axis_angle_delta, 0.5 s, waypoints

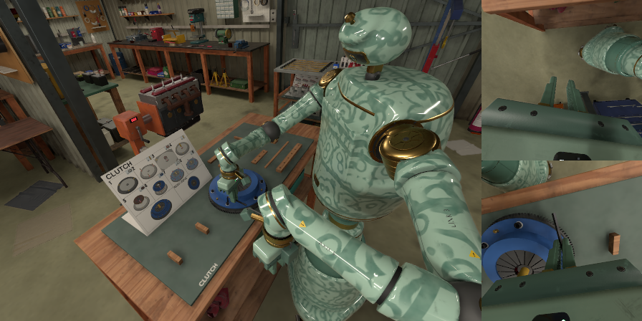R 469 14 101, -2 5 -100, 55 84 2, 5. L 347 350 208, 0 0 -100, -79 -62 0, 21. Base. Camera 399 642 750, 4 -80 -59, -100 0 -7

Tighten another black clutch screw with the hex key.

right position: 0.4 -0.5 -1.0; rotation: 0.91 0.41 -0.01 3.4; gripper: 0.0
left position: 0.0 -0.1 0.0
base: 0.0 0.0 0.0
